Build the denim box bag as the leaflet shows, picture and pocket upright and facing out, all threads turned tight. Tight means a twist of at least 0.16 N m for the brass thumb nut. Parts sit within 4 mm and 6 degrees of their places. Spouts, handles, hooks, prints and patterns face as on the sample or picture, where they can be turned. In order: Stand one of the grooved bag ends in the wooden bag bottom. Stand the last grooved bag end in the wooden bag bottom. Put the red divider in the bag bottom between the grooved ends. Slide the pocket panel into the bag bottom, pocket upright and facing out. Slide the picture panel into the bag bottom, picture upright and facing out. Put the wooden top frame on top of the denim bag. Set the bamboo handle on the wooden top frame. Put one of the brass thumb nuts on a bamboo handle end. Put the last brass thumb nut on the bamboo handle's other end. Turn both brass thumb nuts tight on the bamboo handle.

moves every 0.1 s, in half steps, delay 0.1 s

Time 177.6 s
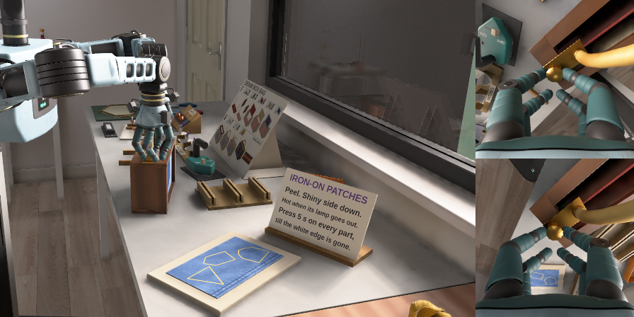C518 R450607580500600500567500574018t518483630i519517631m481507627r481492628e416544512 L444607640500600500433500426018t519517630i519483630m481493627r481506627e416556711

R477498492500648500500t500511497i500483494m500495499r500505499e487482491 L519498508500648500500t500487496i500522491m500509496r500491496
R474498495500650500500t500508498i500486495m500498500r500502500e489484495 L521498504500650500500t500489496i500520492m500507497r500493497
R475498502500652500500t501507498i500489496m500500501r500500501e491482499 L521498497500652500500t500490497i500518493m500506498r500494498
R475498505500652500500t501505499i500491497m500503501r500498501e495482504 L522498493500652500500t500492497i500515494m500503499r500497499
R476498511500652500500t501504499i500493498m500504501r500496501e499482509 L519498489500652500500t500494498i500512496m500501500r500499500
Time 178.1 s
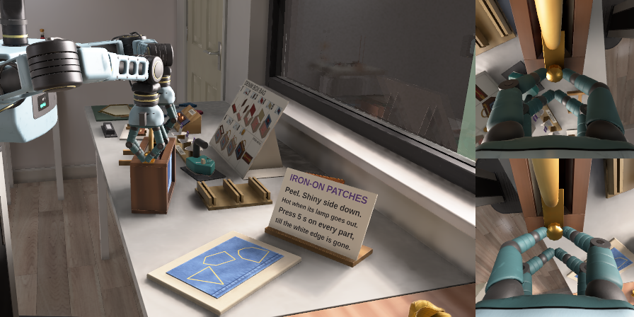C518 R446607578500600500599500484018t518483631i519517631m481506628r481493628e413540510 L448607641500600500401500516017t518517630i519483631m481494627r481506627e416557710

R480500513500644500500t500503499i500496499e500480512 L516498487498644499500t500496499i500508497m500500501r500501500
R486500510500604500500t500501500i500498500m500499500r500499500 L509500489498604499500t500498500i500503499m500501500r500499500
R494500506500548500500t500499500i500501500r500501500 L503500495498550499500t500501500i500499500m500500499r500500499
R502498497500474500500t500497500i500503500m500501500r500499500 L493500503500474500500t500502500i500497500m500497499r500502500
R508500491500410500500t500496500i500504500m500503500r500498500 L487498508500410500500t500503500i500497500r500503500
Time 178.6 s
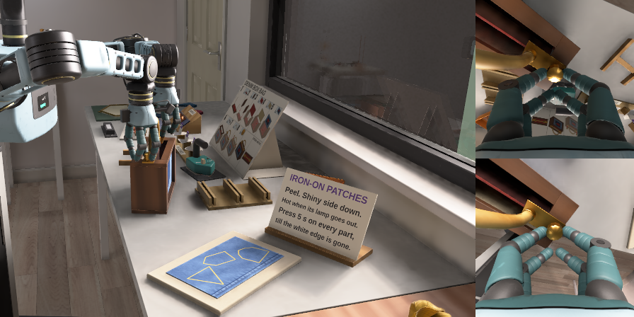C518 R443607580500600500555500417021t519481631i519519631m481508628r481490629e413537511 L451607639500600500445500583021t518519631i519482631m481493627r481507627e418558708

R513500487500372500500e503520492 L482498512500370500500e491492513
R517500489500354500500t500499500i500501500m500507501r500494501e504520493 L478498512500354500500t500501500i500499500m500494502r500507501e488490514
R520498492500350500500m500508502r500493502e507518497 L476500508500350500500i500499500m500492503r500509502
R521498497500348500500m500509502r500492502e511518502 L473500504500348500500m500491503r500509502
R522498503500348500500e513516506 L475500498500348500500t500501500m500492502r500507502
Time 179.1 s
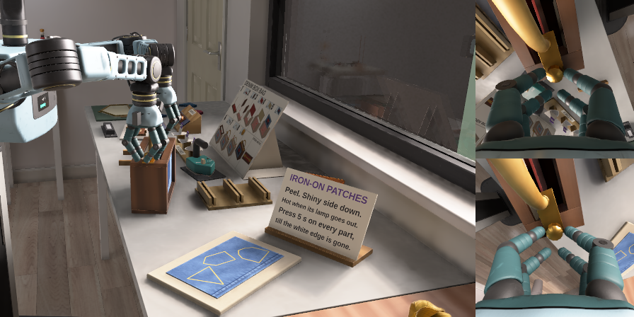C518 R447607578500600500599500489027t519478631i519522631m481515630r481484630e414541510 L448607641500600500401500511025t518521631i519479631m481485629r481515629e416556711

R522500507500348500500m500505501r500496501e515516510 L476500494500348500500m500495502r500505502
R518500512501352498500e514514512 L479498489500354500500m500497501
R514500512501364498500t500504500i500496500m500498501r500502500 L482498488500364500500t500496500i500504500m500502501r500498501
R508498510501406498500t500508498i500487496m500488497r500512496 L488498490500406500500t500492498i500512497m500511497r500489497
R502500504498456499500t500504500i500496500m500497500r500503500 L493498496500456500500t500497500i500504500m500503500r500497500
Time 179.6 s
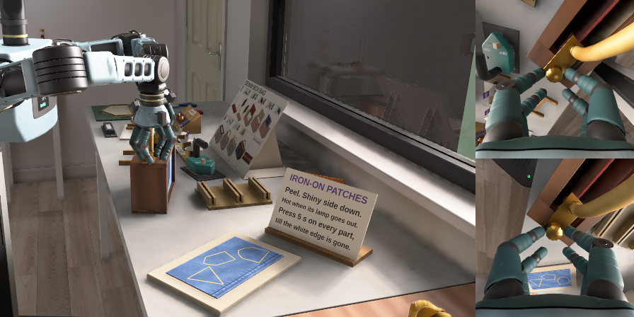C518 R451607580500600500563500578023t519480631i519520631m481520631r481481631e416543512 L444607640500600500437500423023t518520631i519480631m481481631r481520631e416555710

R495498497498526499500t500508497i500486495m500487496r500513496 L501498503500524500500t500493498i500512496m500512496r500488496
R488498490500582500500t500515494i500477489m500481491r500519491 L506498509500582500500t500484493i500526488m500522489r500478489
R482498488500622500500e488488490 L511500512500622500500t500479490i500532482m500528484r500472484
R479498489500640500500t500512496i500481492m500491496r500509496e486484488 L517498511500640500500t500484493i500526487m500516491r500484491
R476498494500648500500t500509498i500486496m500498500r500502500e488484492 L519498508500648500500t500486495i500523490m500511495r500489495
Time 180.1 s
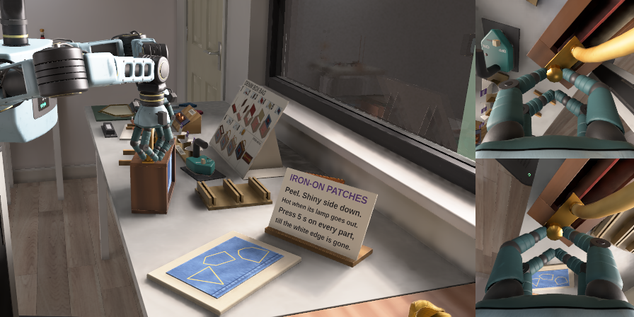C518 R450607579500600500585500553017t519483630i519516630m481506627r481495626e415542511 L445607641500600500415500447016t518516629i519484630m481495626r481505626e416556711

R473498497500650500500t500506498i500489497m500501501r500499501e489482495 L519498503500650500500t500488496i500520492m500508497r500492497
R475498502500652500500t500505499i500492498m500503502r500497502e493482500 L521498497500652500500t500490497i500517493m500505498r500494498
R475498505500652500500t500503499i500493498m500505502r500496502e495480504 L520498494500652500500t500492498i500515495m500503499r500496499
R478500512500652500500i500495498m500505502r500495502e497478508 L519498489500652500500t500494498i500511496m500500501r500499500
R480500513500644500500t500502500i500496499r500497501 L516500487500644500500t500496499i500507498m500499501r500501501
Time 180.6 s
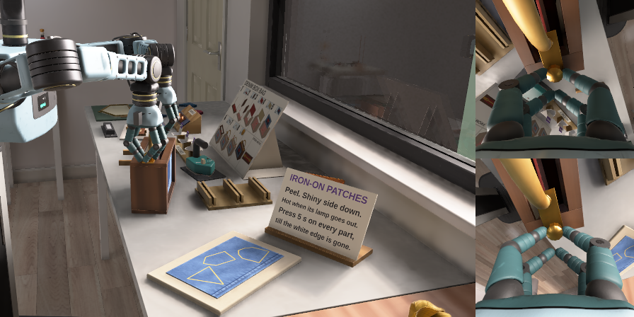C518 R445607579500600500589500455019t518483631i519517631m481510629r481491629e413538510 L449607641500600500411500545018t518517630i519483631m481494627r481506627e417557709

R486500510500604500500t500501500i500499500m500499500r500501500 L510500488500604500500t500498500i500503500m500500499r500500499
Rt500499500i500501500m500498499r500502499 L504500493t500501500i500499500m500500499r500500499
Rt500497500i500503500m500500499r500499499 Lt500503499i500497499m500498499r500502499
R497500501500506500500t500496499i500504499m500503499r500497499 Lt500503499i500497499m500497500r500503500
Rt500497500i500503500
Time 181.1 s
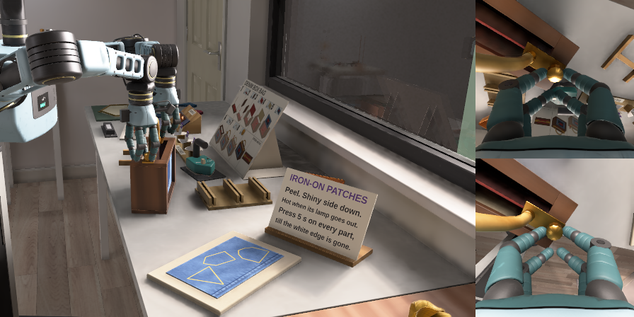C518 R443607580500600500552500414023t518480631i519520631m481511629r481490628e413537512 L451607639500600500448500585022t519520630i519481631m481492627r481508627e418558708

Rt500499500i500502500m500506501r500493501 Lt500500501i500499500m500493501r500507501
Rm500507502r500492502 Lt500500501i500499501m500491503r500509503
Rm500507502r500493502 L497498501m500491503r500509503
Rr500495502 Lt500501500m500493502r500507502
Rm500503501r500497501 Lt500501500m500495501r500505501
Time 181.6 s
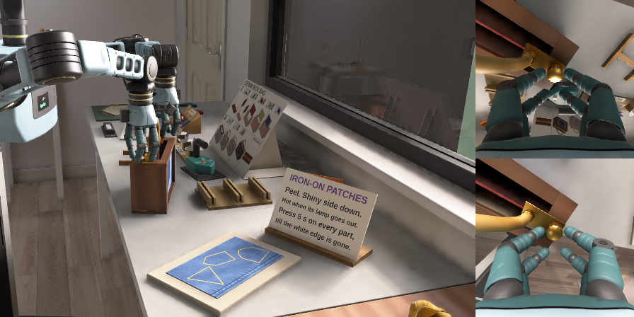C518 R443607580500600500552500414027t518478631i519522631m481519630r481482630e413537512 L451607639500600500448500586026t519521631i519479631m481482630r481517630e418558708

Rm500502501r500498501 Lm500497501r500503501
hold
Rm500501500r500499500
Rr500499500
R498498499500492500500 L497500501500492500500
R503498495500454500500 L492500504500454500500
R509498489500410500500 L486498510500408500500
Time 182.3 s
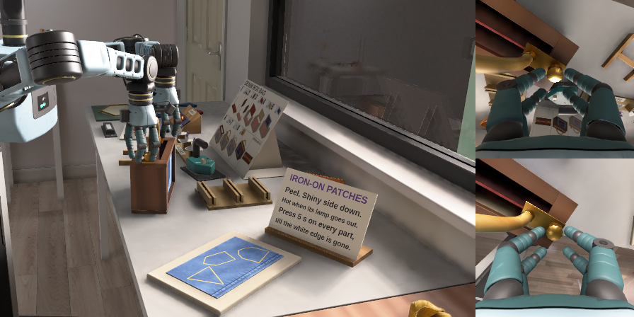C518 R443607580500600500554500416027t518478631i519522631m481521631r481479631e413537511 L451607639500600500446500584026t519522631i519479631m481478631r481521631e418558708

R513500487500374500500e501518491 L482498512498374499500e489492517
R517500489500358500500e503518492 L480498513500358500500e487490516
R519500493500352500500e507516497 L477500509500352500500e488490511
R521498497500350500500e509518501 L475500505500350500500
R521500502500350500500e511516505 L474500500500350500500
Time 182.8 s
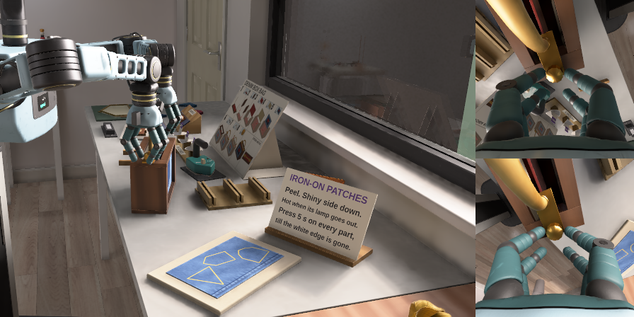C518 R446607578500600500599500486027t518478631i519522631m481521631r481479631e414541510 L448607641500600500401500514027t519522631i519479631m481478631r481521631e416557711

R520500506500350500500e513516509 L474500495500350500500
R519500510500350500500e516514513 L476498489500350500500
R516500513500358500500 L480498487500358500500
R510498511500396500500 L486498488500396500500
R503498507500440500500 L491500492500440500500
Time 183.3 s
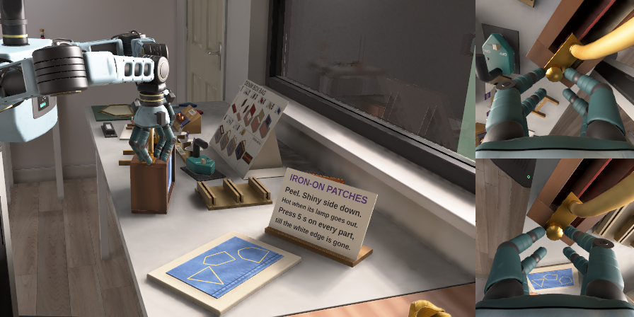C518 R451607580500600500564500577027t518478631i519522631m481521631r481479631e416544512 L443607640500600500436500423027t519522631i519479631m481479631r481521631e416555711

R501498503
hold
L497498501
hold
hold
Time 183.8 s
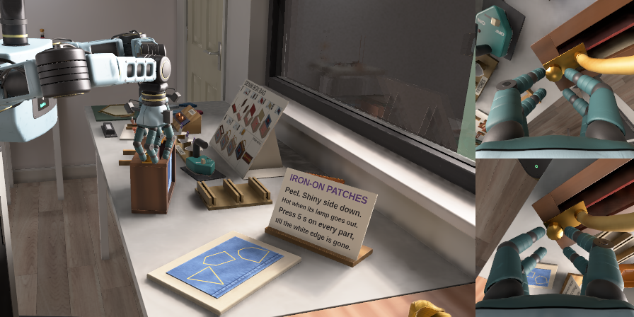C518 R451607580500600500550500587027t518478631i519522631m481521631r481479631e417544512 L443607639500600500450500413027t519522631i519479631m481478631r481521631e416555710

L500498500
Rt500504500i500496500m500496500r500504500 Lt500496500i500504500m500504500r500496500
Rt500508497i500487495m500488496r500512496 L500498500500502500500t500492498i500513496m500513496r500487496
R498500499500508500500t500504500i500496500m500496500r500504500 L499498502500512500500t500496500i500503500m500504500r500497500
R495500497500532500500t500509497i500485495m500486495r500513495 L504498505500548500500t500491496i500517493m500515494r500484494
R493498493501560498500t500517493i500474488m500478489r500522489 L508498510500590500500t500484494i500526488m500521490r500479490
R489498491501580498500t500521491i500469484m500474486r500526486 L512498510498624499500t500486494i500524489m500518491r500482491
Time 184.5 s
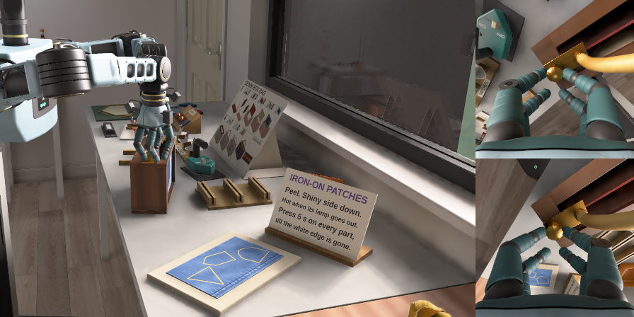C518 R451607580500600500557500582018t518482630i519517631m481511628r481489628e416544512 L444607640500600500439500421018t519517630i519483631m481490628r481510628e416556711

R488498490500592500500t500516493i500475488m500487493r500514493e490488493 L517498511498640499500t500487496i500522491m500510496r500491496
R485498490500596500500t500512495i500481491m500493497r500507497 L519498508500648500500t500490497i500518493m500505498r500495498e502502497
R483498493500598500500t500510497i500485494m500497499r500503499 L521498502500650500500t500492498i500515495m500502500r500498500
R482498495500600500500t500508497i500488495m500499500r500501500 L521498497501652498500t500494498i500512496m500499500r500500501
R482498498500600500500t500506498i500489496m500501500r500499500 L520498492500652500500t500496499i500509497m500497501r500503501
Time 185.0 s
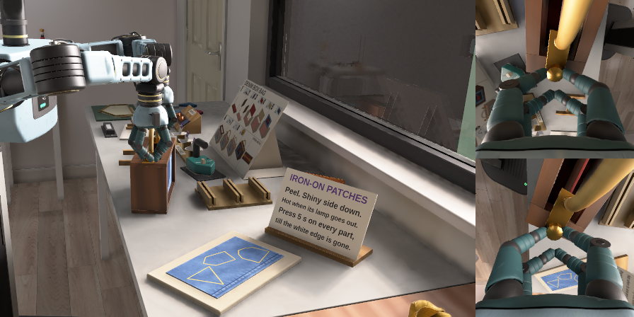C518 R449607578500600500595500532018t518483630i519516630m481506627r481494627e414542510 L447607641500600500400500505017t519517630i519483631m481493627r481506627e416557710

R481498500500600500500t501505498i500492497m500503501r500497501 L518498488500652500500t500497499i500507498m500495502r500504502
R483498501500594500500t500504499i500494498m500502501r500498501e496488499 L514498485500644500500t500498499i500504498m500497501
R487498501500568500500t500501499i500498499m500499500r500501500e497488501 L508500488500604500500t500499500i500502500m500501500r500499500
R493498500500532500500t500499500i500501500m500499500r500501500 L503500495498550499500t500501500i500499500m500502499r500499499
R500500500500482500500t500497500i500503500m500502500r500498500 L495500504498474499500t500503500i500497500m500499499r500501499
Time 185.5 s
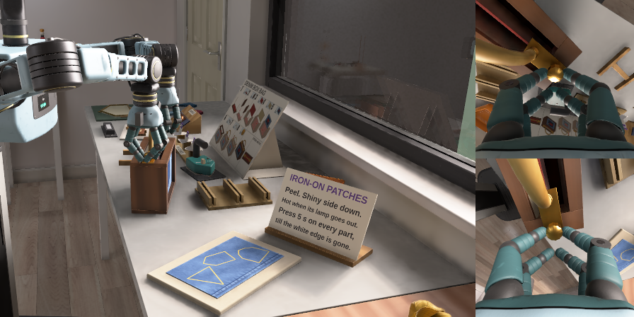C518 R446607578500600500596500473020t518482630i519518631m481508628r481492627e413540510 L451607639499600500443500582020t519519631i519482631m481490628r481509629e418558708

R508500498500440500500 L488498511500410500500t500503500i500497500m500497500r500503500
R513500499500414500500 L482498512500370500500m500497500r500503500e490490512
R514500500500404500500t500500501i500501500m500507501r500494501e507510504 L478498512500354500500t500500499i500498500m500494501r500507501
R513498502500402500500i500501500m500509502r500492502 L476500508500350500500t500499500m500492502r500508502
R511498505500402500500t500500501m500509503r500491503 L473498504500348500500t500500501m500492502r500508502
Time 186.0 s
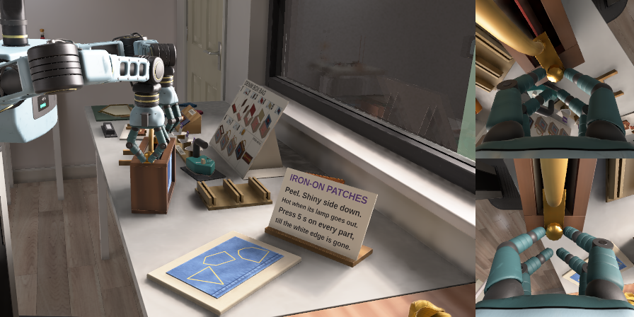C518 R448607578500600500599500516025t518479631i519520631m481512628r481488628e414542510 L449607641500600500405500531025t519521630i519479631m481487628r481513629e416556710

R512500508500402500500t500499500i500501500m500507502r500493502 L475500498500348500500t500501501m500494502r500506502
R511500509500402500500r500495502 L476500494500348500500m500496502r500504501
R511498509500404500500m500503501e511506509 L479500489500354500500
R508500510500410500500t500504500i500496501m500498501r500502501e510504511 L480500487500364500500t500496500i500504500m500502501r500498501
R504498508500438500500t500509498i500488497m500489497r500512497 L486498488500404500500t500491497i500513496m500512496r500488496
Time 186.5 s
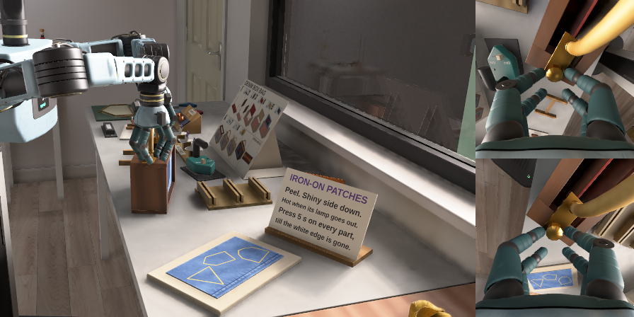C518 R450607579500600500572500569027t518478631i519521631m481520630r481480631e416544512 L445607640500600500418500442027t519522631i519479631m481479631r481520631e416556711

R501498503500472500500t500504500i500497500m500497500r500503500 L493498496500456500500t500496500i500504500m500503500r500497500
R497498498501516498500t500510496i500485494m500485494r500515494 L501498503500526500500t500491496i500516494m500515494r500486494
R493498493501554498500t500501500i500500501m500503501r500496501 L508498510500582500500t500488495i500520491m500515493r500485493
R489498491500580500500 L511498512500622500500t500489495i500519492m500513494r500487494
R487498491500592500500m500507503 L517498511500640500500t500490497i500517493m500506498r500494498e500502500
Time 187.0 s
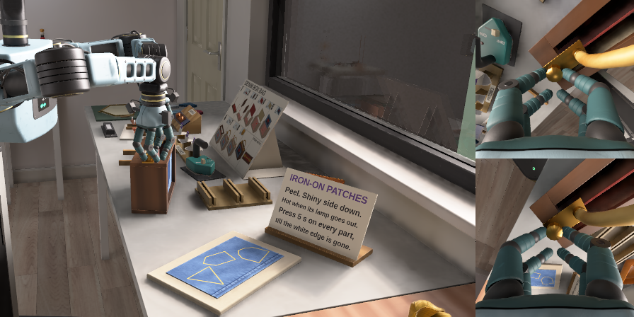C518 R451607580500600500561500579018t518482631i519517631m481510628r481490628e416544512 L444607640500600500433500426018t519517630i519482631m481493627r481508627e416556711

R484500492500598500500t501501500i500499500 L519498508500648500500t500491498i500515495m500503500r500498500
R483500493500598500500t501502500e492488495 L521498504500650500500t500492498i500514495m500502500
R482500495500600500500e492486497 L520498499500652500500t500493498i500512496m500501500r500499500
R483498496500600500500i500498499 L520498494500652500500t500495498i500509497m500498501r500502501
R482500498500600500500t500502499 L519498489500652500500t500496499i500507498m500496502r500504502
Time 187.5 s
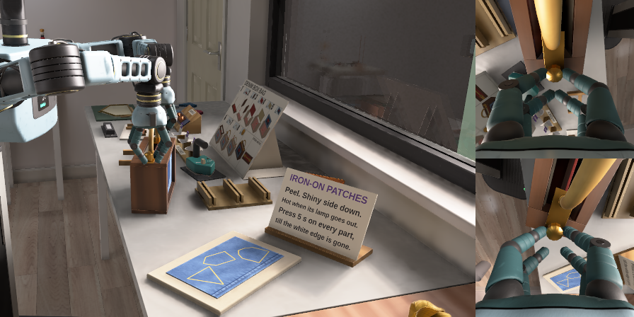C518 R448607578500600500598500519021t519482632i519519632m481517631r481483631e414541510 L448607641500600500403500526018t519517631i519483631m481493627r481507627e417557710

R483498501500594500500t500498499i500502499m500505500r500496500 L516498487500644500500t500497499i500505498
R487498501500566500500t500497499i500503499 L510498488498604499500t500499500i500502500m500500499r500500499
R494500501500530500500i500503499 L503500495498550499500t500501500i500499500
R500500500500482500500t500498500i500502500 L495500504500474500500t500503500i500497500m500499499r500501499
R507500500500442500500e503504502 L488500511500410500500t500503500i500496500m500497500r500503500e493494510
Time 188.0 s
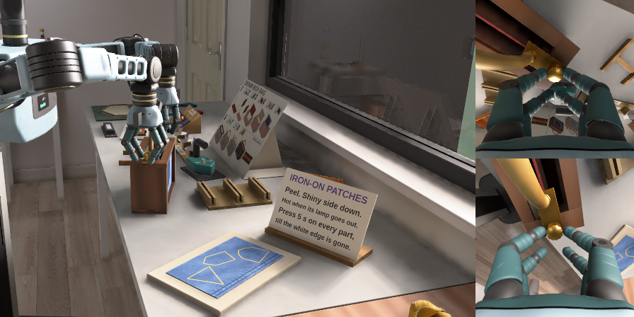C518 R446607578500600500596500472026t519479631i519521631m481521631r481479631e413541510 L451607639500600500445500584021t519519631i519481631m481492627r481509627e418558708

R512498500500416500500 L482498512500370500500e491488511
R514498500500404500500 L478498512500354500500i500499500m500493502r500506502
R513498502500402500500 L474498507500350500500m500492502r500507502
R512500503500400500500 L475498502500348500500m500492503r500508503
R513500506500400500500e511506509 L475500498500348500500m500494502r500506502
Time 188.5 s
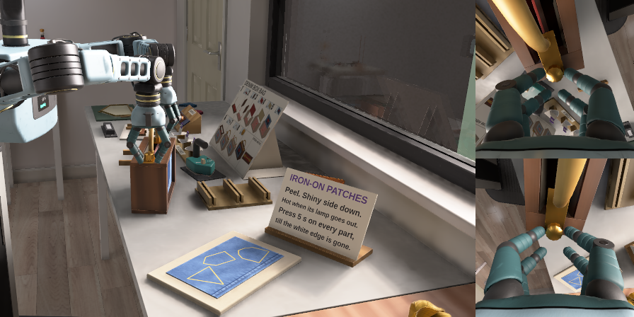C518 R448607578500600500596500529027t519478631i519522631m481522631r481479631e415543510 L448607641500600500401500511027t519521631i519478631m481484629r481516629e416557711

R512500508500402500500 L476500494500348500500m500496501r500505501
R511498509500404500500 L478500490500352500500m500497501r500503501
R508500510500412500500t500504500i500496500m500496500r500504500 L480500487500364500500t500496500i500504500m500502501r500498501
R504500508500438500500t500508497i500488496m500488496r500512496 L486500488500406500500t500492498i500513496m500512497r500488497
R499500504501472498500t500504500i500496500m500496500r500504500 L493498496500456500500t500497500i500504500m500503500r500497500
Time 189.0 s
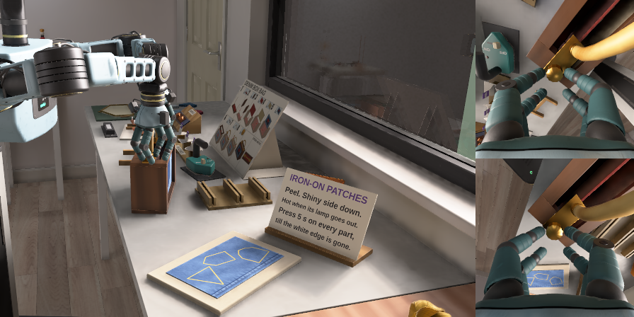C518 R451607580499600500563501578026t519479631i519521631m481521631r481479631e416544512 L444607640500600500431500428025t519521631i519479631m481480631r481521631e416556711

R495498497501516498500t500510496i500484494m500484494r500515494 L501498503500526500500t500491496i500516494m500515494r500486494
R491498492501554498500t500518492i500472486m500475487r500524487 L506498509500582500500e497500505
R489498491500580500500t500522490i500468482m500472484r500528484 L514498512500622500500t500491497r500490496e498502503
R487498491500592500500t500518492i500472485m500484491r500516491 L517498511500640500500t500492498i500513495m500503499r500497499e499502502
R484498492500598500500t500516494i500474488m500487494r500513494e492486497 L519498508500648500500t500493498m500501500r500499500
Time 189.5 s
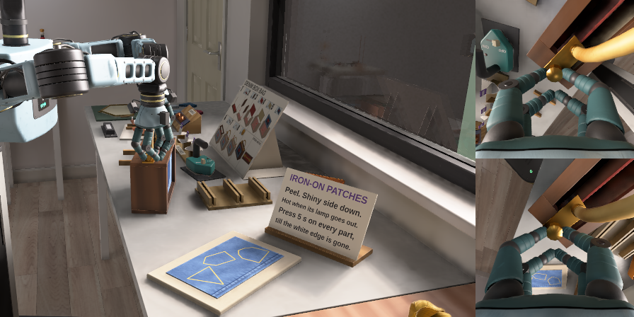C518 R450607579500600500574500567016t519484629i519516630m481505626r481495626e415544511 L445607641500600500415500447018t519517630i519483631m481494627r481507627e416556711

R483498493500598500500t500514495i500477490m500490495r500510496e492486497 L521498504500650500500i500512496m500500501
R483498496500600500500t500513496i500479491m500492496r500508497e492486497 L521498497500652500500t500495498i500509497m500498501r500502501
R482498498500600500500t500512496i500481492m500493497r500506497e494488498 L522498493500652500500t500496499i500507498m500496502r500504502
R481498500500600500500t500510497i500485494m500496498r500504498e496490499 L519498489500652500500t500497500i500505499m500495502r500505503
R483498501500594500500t500507498i500489496m500498499r500502499e496490499 L516498487498644499500t500498499i500504499m500497501r500503501
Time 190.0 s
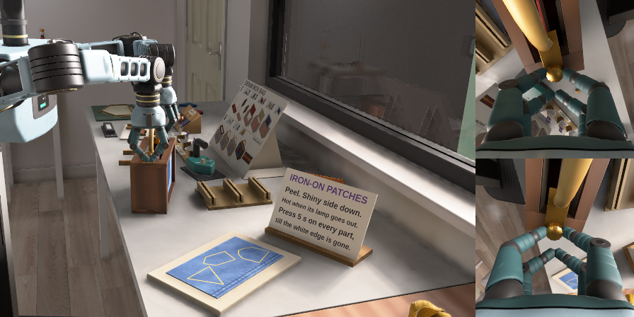C518 R448607578500600500599500512017t519483630i519516630m481506627r481494627e414541510 L449607641500600500407499536018t519517630i519483631m481492628r481509628e417557710

R487498501500566500500t500502500i500496499m500499500r500501500 L509498489498604499500t500499500i500501500m500501500r500499500
R493500500500530500500t500499500i500501500m500501500r500499500 L503500495498548499500t500500499i500499500m500502499r500498499
R500500500500482500500t500497500i500503500m500502500r500497500 L493500503501474498500t500502500i500497500m500500499r500500499
R507500500500442500500m500503500 L486500510501410498500t500503499i500497499m500498499r500502499
R512500500500416500500 L482498512500372500500t500502500
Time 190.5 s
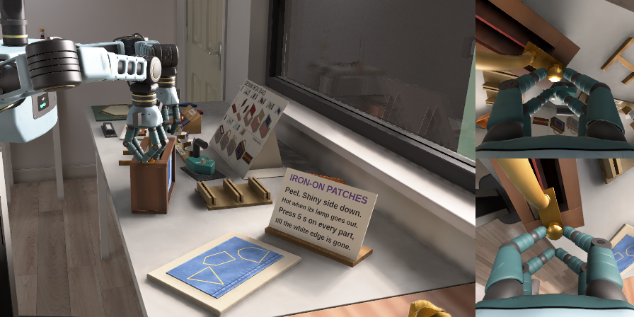C518 R446607578500600500598500478022t519481631i519519631m481508627r481492627e413541510 L451607639500600500437500578022t519519631i519481631m481490628r481510628e418558709

R514498500500404500500t500501500m500505501r500496501e508510505 L478498512500354500500i500499500m500493501r500505501
R513498502500402500500t500499500i500501500m500508502r500492502e508508505 L476498508500350500500m500492502r500507502
R514498504500402500500m500509502r500491503e509506508 L475500502500348500500i500499501m500492503r500508503
R512500508500400500500i500501500m500507502e511508509 L475500498500348500500m500494502
R512500508500406500500i500501500m500505502r500494502 L477500495500356500500r500504501
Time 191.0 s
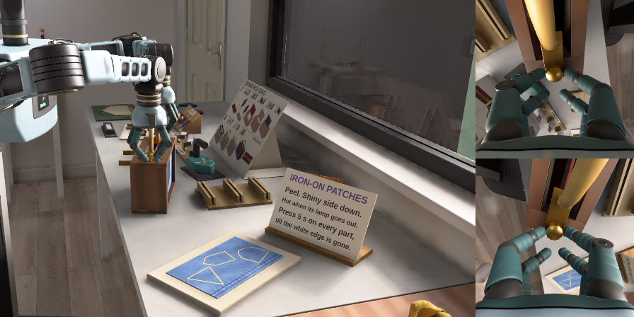C518 R449607578500600500591500541025t519479631i519520631m481516629r481484629e415542511 L447607641500600500400500490026t519521631i519479631m481482630r481518630e416557711

R507500507500430500500m500504501 L482498495500394500500r500503501
Rm500503501r500497501
Rr500498501 L494498498t500501500m500499500
R498498499
Ri500501500
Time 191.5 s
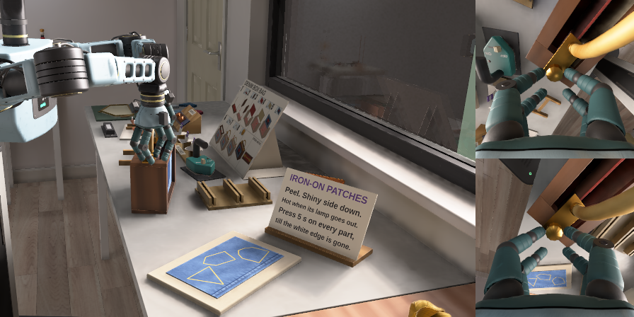C518 R450607580500600500570500572026t519479631i519521631m481521631r481479631e416543512 L444607640500600500421500438027t519521631i519478631m481479631r481521631e416557711

hold
R497498501500496500500 L498500499500492500500
R501498503500472500500 L494500494500458500500e501490498
R503498507500452500500t500504501i500496501m500496501r500504500 L489500491498424499500t500496501i500505500m500504501r500496500
R504500505500454500500t500507498i500488497m500489497r500512496 L491498492498430499500
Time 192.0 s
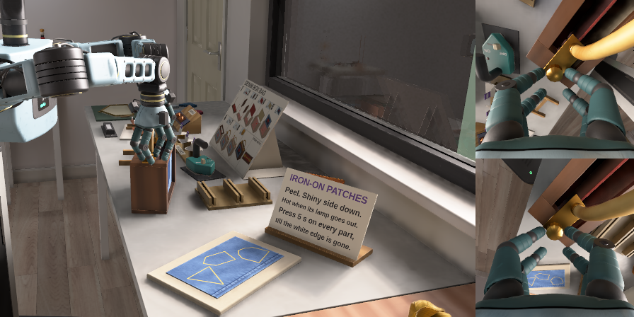C518 R451607580500600500564500577027t519479631i519522631m481521631r481479631e416544512 L444607640500600500429500429028t519522631i519478631m481479631r481521631e416556711

R501500503500478500500t500503500i500496500m500497500r500503500 L495498497500466500500t500498500i500501500m500501500r500499500
R495500497501518498500t500509497i500486495m500487495r500514495 L502498504500528500500t500494497i500512496m500511496r500488496
R491498492501554498500t500514495i500479491m500481492r500519492 L506500509500584500500t500498500i500502500m500501500r500499500
R488498490500580500500t500515494i500478490m500481491r500519491e491490492 L512500510500622500500t500499500i500503499m500501500r500499500
R488498490500592500500t500513495i500480491m500489495r500511495e492488495 L517498511500640500500t500495499i500508498m500505499r500496499
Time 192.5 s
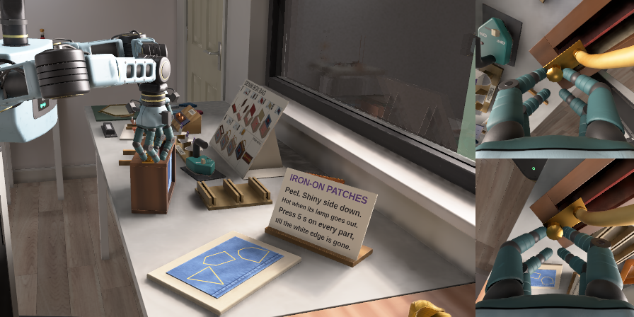C518 R451607579500600500565500576017t519484630i519517631m481506627r481494627e416544511 L444607640500600500427500432020t519518631i519482631m481486630r481514630e416556711

R487498491500598500500t500509497i500485494m500496499r500504499e492488495 L519500508500648500500t500490496i500515494m500512495r500488495
R483498493500598500500t500507499i500489497m500500501r500500501e492490495 L521500504500650500500t500493497i500512495m500509496r500491496
R483498496500600500500t500505499i500492497m500503501r500497501e493490496 L521498497500652500500t500495498i500508497m500502499r500498499
R482498498500600500500t500504499i500494498m500504501r500496501e494488498 L520498494500652500500t500497499i500506498m500496502r500504502
R482500498500600500500t500503499i500495499m500505502r500495502e494490498 L519498489501652498500t500498500i500504499m500494502r500506502
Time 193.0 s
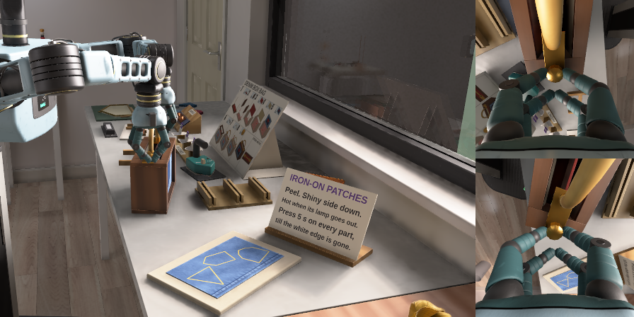C518 R448607578500600500598500519018t519483631i519517631m481508628r481492628e414541510 L448607641499600500403500526018t519518630i519483631m481492628r481508628e417557710

R483500501500594500500t500502499i500497499m500503501r500497501e496490499 L516498487501644498500t500498500i500503499m500497501r500503501
R487500501500566500500t500501500i500499500m500499500r500501500 L509498489500604500500t500499500i500501500m500501500r500499500
R494500501500530500500t500499500i500501500m500498499r500502499 L503500495500548500500t500500499i500499500m500502499r500498499
R503500499500482500500t500497500i500503500m500501499r500499499 L495500504498474499500t500503500i500497500m500500499r500500499
R508500498500442500500t500496500i500504500m500503500r500497500 L489500510498410499500
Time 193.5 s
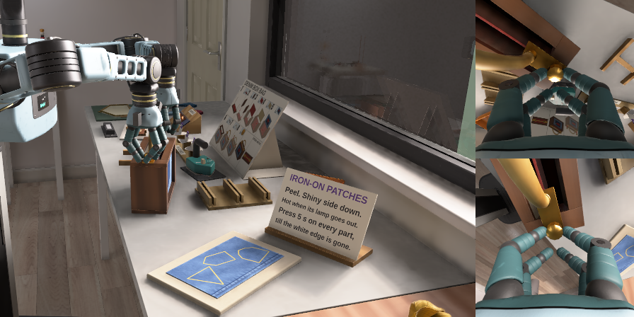C518 R446607578500600500596500472020t519482631i519518631m481510629r481490629e413540510 L451607639500600500445500584020t519519631i519482631m481490629r481510629e418558708

R512500500500416500500i500503500m500503500r500497500 L482498512500372500500t500502500
R512498500500404500500t500499500i500501500m500505501r500495501 L478498512500354500500m500494501r500506501e490490512
R513498502500402500500m500506502r500493502e509508508 L476498508500350500500i500499500m500492502r500508502
R512498503500400500500m500507502r500493502e509506508 L475500502500348500500i500499500m500491502r500508502
R512498508500400500500m500506502r500494502e511506509 L475498498500348500500m500493502r500506502
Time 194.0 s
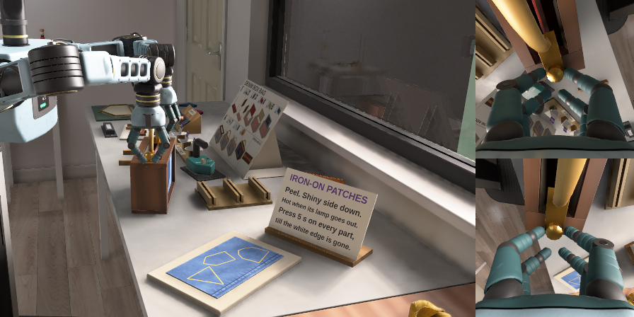C518 R448607578500600500596500529027t519478631i519521631m481516629r481484630e415542510 L448607641500600500401500511026t519521631i519479631m481484629r481516629e416556711

R511500509500402500500r500496501e513508513 L476500494500348500500r500504501
R511500509500404500500m500503501r500497501e511508512 L478500490500352500500r500503501
R508500510500412500500t500504500i500496500m500498500r500502500 L482498488500364500500t499496501i500504500m500503501r500498501
R504500508500438500500t500508497i500487496m500488496r500512496 L488498490500406500500t499493498i500513496m500512497r500488497
R501498503501472498500t500504500i500497500m500497500r500503500 L492498495500456500500t500497500i500503500m500503500r500497500
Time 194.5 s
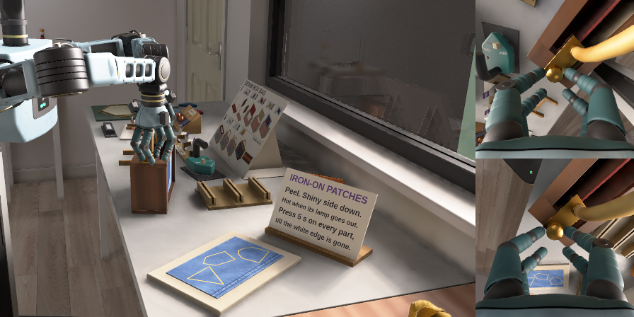C518 R451607580499600500559500581023t519480631i519520631m481520631r481481631e417544512 L444607640500600500437500422023t519520631i519480631m481480631r481520631e416555710

R497498498501516498500t500508497i500486495m500487495r500513495 L501500503500526500500t500492497i500513496m500512496r500488496
R491498492501554498500t500516494i500475489m500480491r500520491 L506498509500582500500t500486495i500522491m500517492r500483492
R488498490500580500500t500518492i500472486m500476488r500524488 L511498512500622500500t500486494i500523489m500518491r500482491
R485498490500592500500t500514494i500477489m500487494r500512494e492488495 L517498511498640499500t500487496i500520492m500510496r500490496
R484498492500598500500t500512496i500481492m500493497r500507497 L519498508500648500500t500491498i500515495m500502500r500498500
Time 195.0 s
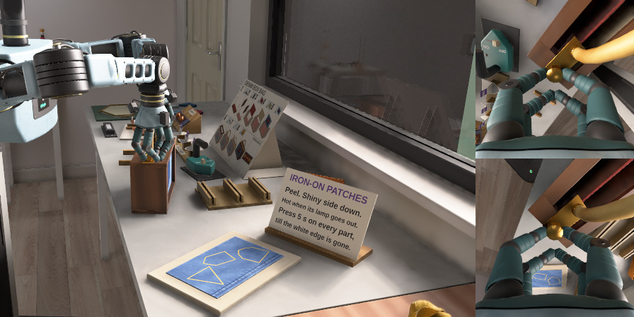C518 R450607579500600500574500567017t519484630i519517631m481505626r481495626e415544511 L445607640500600500415500447017t519517630i519483631m481494626r481506626e416556711

R483498493500598500500t500509497i500485494m500497499r500503499 L521498504500650500500t500493498i500511496m500499501r500501501
R483498496500600500500t500507498i500488496m500499500r500501500 L520498499500652500500t500494498i500508497m500497501r500503501
R483498496500600500500t500505499i500490497m500502501r500498501 L520500494500652500500t500496499i500506498m500496502r500504502
R482498498500600500500t500504500i500493498m500504502r500496502e496488499 L519500489500652500500t500497499i500505499m500495502r500505502e509502482
R483498501500594500500t500503499i500495498m500503501r500497501e494486501 L516500487500644500500t500498499i500504499m500497501e514498483
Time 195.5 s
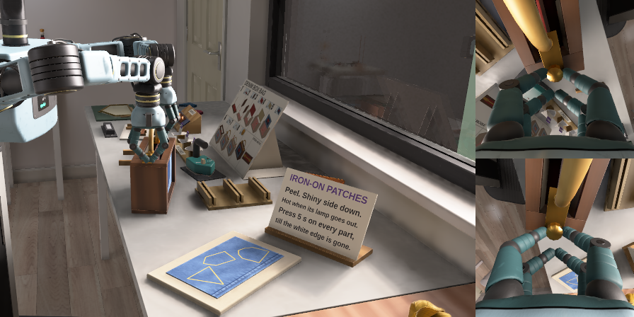C518 R447607578500600500600500505018t518482631i519517631m481507628r481493628e414541510 L449607641500600500411500546019t519518631i519483631m481491628r481509628e417558709

R487500501500566500500t500501500i500498500m500499500r500501500 L509498489500604500500t500499500i500501500m500501500r500499500
R494500501500530500500t500499499i500501500m500499499r500501499 L503500495498548499500t500501500i500499500m500502499r500498499
R503500499500482500500t500497499i500503500m500501499r500499499 L495500504499474497500t500503500i500497500m500500499r500500499
R508498498500442500500i500503500m500503500r500497500 L489500510501410498500t500504499i500496499m500497499r500502499
R512498500500416500500t500498500m500503500r500497500 L482500512500372500500t500503500
